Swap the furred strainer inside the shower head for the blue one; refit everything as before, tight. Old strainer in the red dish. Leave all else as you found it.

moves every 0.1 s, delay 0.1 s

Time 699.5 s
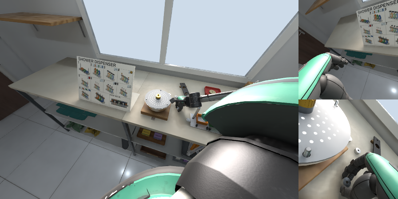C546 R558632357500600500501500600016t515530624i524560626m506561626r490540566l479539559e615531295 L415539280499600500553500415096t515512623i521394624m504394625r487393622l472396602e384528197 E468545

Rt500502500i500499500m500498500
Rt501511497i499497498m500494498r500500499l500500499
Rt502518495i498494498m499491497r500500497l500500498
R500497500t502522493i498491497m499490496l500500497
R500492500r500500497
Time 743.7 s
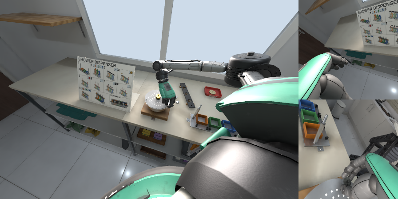C546 R535609347500600500541500409012t515533624i524558625m506562626r491540562l479540556e586540323 L415539280499600500553500415096t515512623i521394624m504394625r487393622l472396602e384528197 E468545

R500500499500556500500
R500500500501557501500r500500497l500501498
R500500500501558501500t501517494i498492497m500490495r499501497l500500498
R500500500500558501500t501515495i498493497m500490496l500500498
R500500500500558501500t501517494i497492497m500489496l500501498
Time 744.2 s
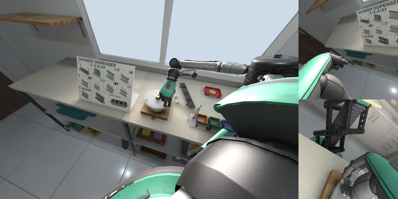C546 R535608347500600500452500412012t516533624i525558625m506562626r490540558l479541553e599538314 L415539280499600500553500415096t515512623i521394624m504394625r487393622l472396602e384528197 E468545

R500500501501557501500t501519493i497491497m500488495r500501499
R500500501501557500500t501520493r500502499l500501499
R500500501501556500500i498489496
R500500502501551501500e520489469
R500500502501545501500
